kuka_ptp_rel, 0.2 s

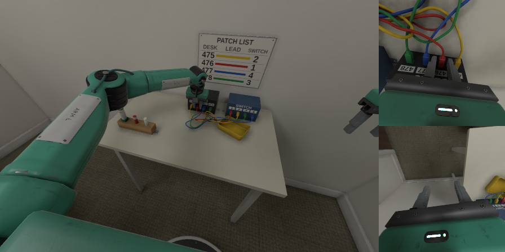R joints 130 69 -117 105 -74 98 -147, 519 -436 236, 0 0 -100, 0 100 0, 60. L joints 94 14 -105 57 -88 69 -142, 802 94 54, 24 -2 -97, 11 99 1, 26. Torso joints 516. Camera 137 14 532, 71 14 -69, 19 -98 0

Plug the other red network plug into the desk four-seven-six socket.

L: PTP_REL {A1 -0.03, A2 -0.04, A3 0.00, A4 -0.09, A5 0.02, A6 0.00, A7 -0.05}
